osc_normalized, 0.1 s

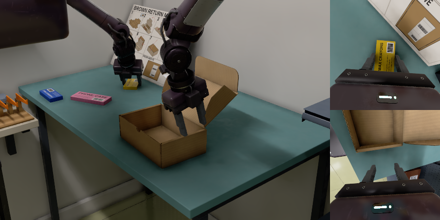R 418 -169 131, 25 0 -97, 97 -1 25, 54. L 607 493 18, 35 40 -85, 75 -67 0, 55. Base. Camera -221 -1006 635, 50 77 -40, 83 -56 -2

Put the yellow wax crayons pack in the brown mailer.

[0.000, 0.000, 0.000, 0.000, 0.000, 0.000, 0.02, 0.007, -0.001, 0.118, 0.000, 0.000, 0.000, 0.04, 0.000, 0.000, 0.000]
